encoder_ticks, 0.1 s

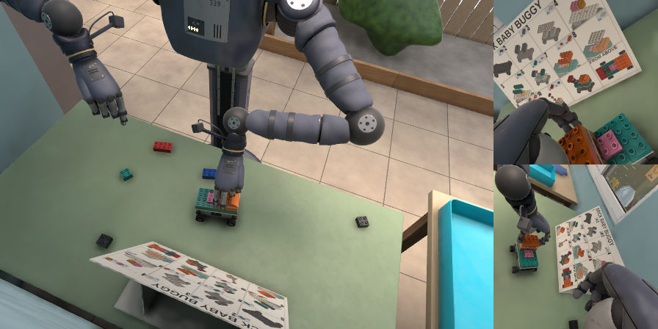R joints 95 64 -93 136 80 -54 21, 397 -130 334, 0 0 -100, 57 82 0, 28, tips 15 17 124, 15 76 126, 7 44 74, -10 40 66, -21 39 60. L joints 54 47 -95 128 14 -86 98, 410 152 124, 0 0 -100, -99 -15 0, 58, tips 15 -7 124, 24 -81 125, 6 -80 125, -10 -43 56, -22 -42 51. Torso joints 756. Base. Camera 831 290 883, -58 -11 -81, -29 96 8
3128,2774,994,3590,2963,1430,2282,28,15,17,124,15,76,126,7,44,74,-10,40,66,-21,39,60,2665,2585,969,3509,2209,1072,3166,58,15,-7,124,24,-81,125,6,-80,125,-10,-43,56,-22,-42,51,756,0,0,2048

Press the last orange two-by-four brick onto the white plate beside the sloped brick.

3127,2773,994,3589,2963,1429,2282,29,15,16,124,15,77,126,7,44,74,-10,40,66,-21,39,59,2664,2585,967,3506,2208,1075,3165,44,16,-28,123,23,-71,124,6,-69,122,-10,-43,56,-22,-42,51,756,0,0,2048
